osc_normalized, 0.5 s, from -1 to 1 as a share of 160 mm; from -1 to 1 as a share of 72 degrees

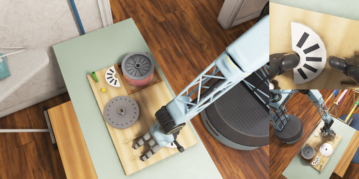R 781 -25 36, 0 -1 -100, 100 0 0, 50, tips 0 -38 160, 30 123 159, 0 36 162, -30 124 157. Camera 990 136 1076, -20 -38 -90, -85 52 -3

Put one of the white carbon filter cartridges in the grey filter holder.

[0.002, 0.000, -0.005, 0.000, 0.000, 0.000, 0.46, 0.000, 0.032, -0.013, 0.000, 0.000, 0.000, 0.000, -0.029, -0.013, 0.000, 0.000, 0.000]
